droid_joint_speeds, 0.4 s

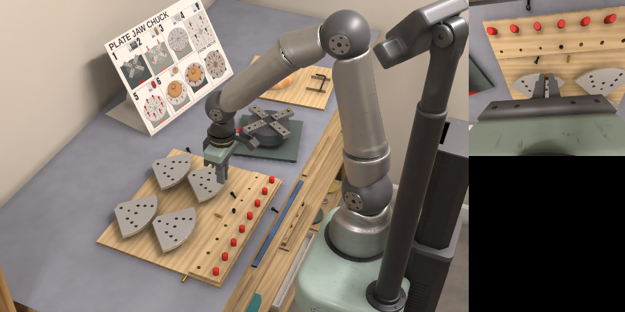R joints 18 10 20 129 -5 42 5, 407 3 92, 0 0 -100, 0 100 0, 7. Torso joints 479. Base. Camera -130 1112 1205, 32 -70 -65, -91 -42 0

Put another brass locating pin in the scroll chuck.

[0.37, 0.06, -0.22, -0.22, 0.04, 0.15, -0.62, 1.00, 0.000, 0.000, 0.000, 0.000]
